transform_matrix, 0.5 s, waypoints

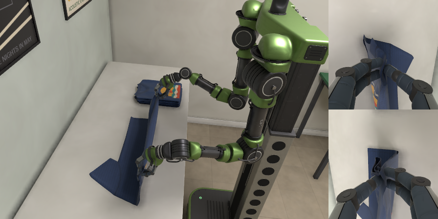R 520 -312 221, 43 -1 -90, -89 -17 -42, 0, tips 0 -7 146, 12 9 146, -12 9 147. L 522 314 222, 43 0 -90, 89 -17 43, 1, tips 0 9 145, 12 -9 146, -12 -9 146. Base. Camera 391 1119 1175, 5 -80 -59, -99 -10 5
right matrix: 0.150 -0.891 0.428 0.520 -0.986 -0.169 -0.007 -0.312 0.078 -0.421 -0.904 0.221; gripper: 0.000; thumb: 0.000 -0.007 0.146; index: 0.012 0.009 0.146; middle: -0.012 0.009 0.147
left matrix: 0.157 0.888 0.432 0.522 0.985 -0.175 0.000 0.314 0.076 0.426 -0.902 0.222; gripper: 0.001; thumb: 0.000 0.009 0.145; index: 0.012 -0.009 0.146; middle: -0.012 -0.009 0.146
base: 0.000 0.000 0.000

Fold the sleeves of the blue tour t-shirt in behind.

right matrix: 0.150 -0.890 0.430 0.518 -0.986 -0.169 -0.007 -0.312 0.079 -0.423 -0.903 0.222; thumb: 0.000 0.025 0.124; index: 0.012 -0.015 0.133; middle: -0.012 -0.015 0.133
left matrix: 0.157 0.887 0.434 0.520 0.985 -0.175 0.000 0.314 0.076 0.427 -0.901 0.222; gripper: 0.000; thumb: 0.000 -0.021 0.126; index: 0.012 0.015 0.134; middle: -0.012 0.013 0.134
base: -0.001 0.000 0.000
